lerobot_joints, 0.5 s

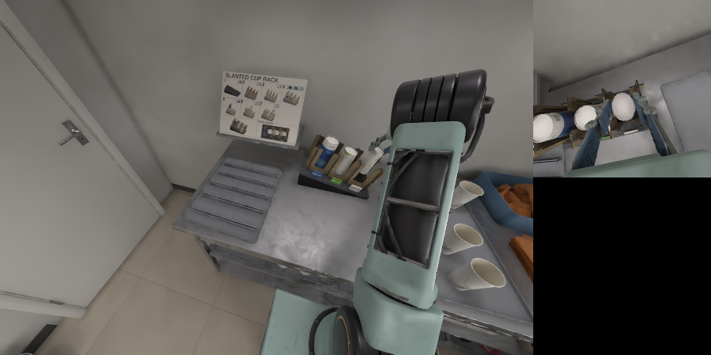R joints -4 44 -34 77 54 50 -46, 725 -127 1094, 48 14 -87, 1 -99 -15, 46. Torso joints 433. Base. Head 17 47. Camera -4 158 1570, 65 20 -73, 29 -96 0
{"j1.pos": -4.2, "j2.pos": 44.1, "j3.pos": -34.2, "j4.pos": 76.7, "j5.pos": 54.4, "j6.pos": 49.9, "j7.pos": -46.2, "grip.pos": 33, "t1.pos": 433.5, "forward.pos": 0.0, "left.pos": 0.0, "turn_left.pos": 0.0, "pan.pos": 17.0, "tilt.pos": 46.9}

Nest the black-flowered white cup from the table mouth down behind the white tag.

{"j1.pos": -4.5, "j2.pos": 47.5, "j3.pos": -31.8, "j4.pos": 80.6, "j5.pos": 59.4, "j6.pos": 43.7, "j7.pos": -51.4, "grip.pos": 32, "t1.pos": 434.0, "forward.pos": 0.1, "left.pos": 0.1, "turn_left.pos": 0.0, "pan.pos": 17.0, "tilt.pos": 46.9}
